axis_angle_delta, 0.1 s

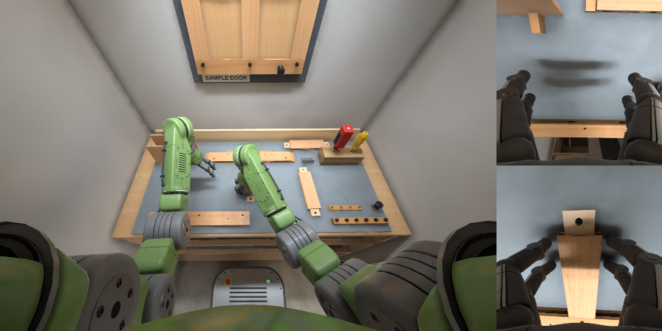R 481 -11 30, 1 -7 -100, 0 100 -7, 73, tips 19 -44 146, 18 45 147, -18 44 146, -18 -44 147. L 531 225 101, 0 0 -100, 0 -100 0, 126, tips 18 74 147, 18 -74 147, -18 -74 147, -18 74 147. Base. Head 0 56. Camera 105 1 783, 56 0 -83, 0 -100 0

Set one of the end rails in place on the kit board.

right position: 0.0 0.0 1.0; gripper: 7.6; thumb: 0.0 -0.2 0.1; index: 0.0 0.2 0.0; middle: 0.0 0.1 0.0; ring: 0.0 -0.2 0.0
left position: 0.0 0.0 0.0
base: 0.0 0.0 0.0
